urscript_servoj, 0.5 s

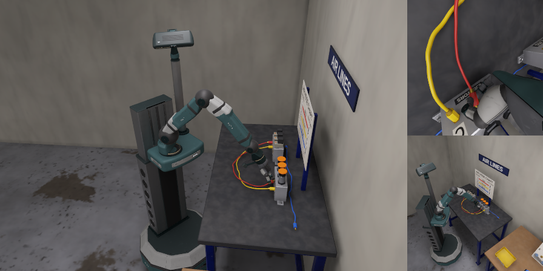R joints -32 36 106 3 -114, 600 288 52, 85 -12 -51, -31 67 -68, 1, tips 28 35 106, 19 57 107, 6 44 61. Torso joints 620. Base. Camera 1401 -788 1190, -67 52 -53, 63 77 -5
servoj([-0.5513, 0.6232, 1.8452, 0.0609, -1.9882])
rq_move(253)
set_thumb([0.028, 0.035, 0.106])
set_index([0.019, 0.057, 0.107])
set_middle([0.006, 0.044, 0.061])
set_torso([0.620])
set_base([0.000, 0.000, 0.0000])

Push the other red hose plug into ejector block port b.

servoj([-0.5499, 0.6267, 1.8368, 0.0624, -1.9811])
rq_move(255)
set_thumb([0.026, 0.043, 0.101])
set_index([0.020, 0.049, 0.102])
set_middle([0.006, 0.045, 0.063])
set_base([0.000, 0.000, -0.0004])
